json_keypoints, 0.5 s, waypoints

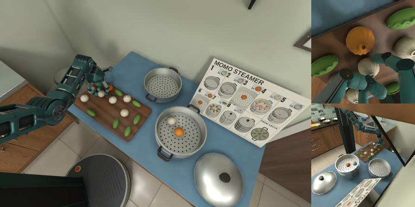R 365 398 31, -8 -23 -97, -33 -91 24, 43, tips 0 29 106, 26 15 152, -26 15 152. Base. Camera 437 -174 739, 23 44 -87, 90 -44 1
{"arm": {"points": [375.3, 425.6, 147.4, 375.4, 426.7, 23.4, 354.8, 369.7, 38.7], "thumb": [0.0, 28.9, 106.4], "index": [25.6, 14.8, 152.1], "middle": [-26.2, 15.1, 152.5]}, "base": [0.0, 0.0, 0.000]}

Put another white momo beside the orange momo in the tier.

{"arm": {"points": [374.6, 425.8, 192.5, 372.3, 420.1, 70.3, 356.7, 376.8, 81.9], "thumb": [0.0, 29.0, 106.4], "index": [17.4, 9.8, 149.1], "middle": [-17.0, 10.2, 149.3]}, "base": [0.3, 0.0, 0.001]}
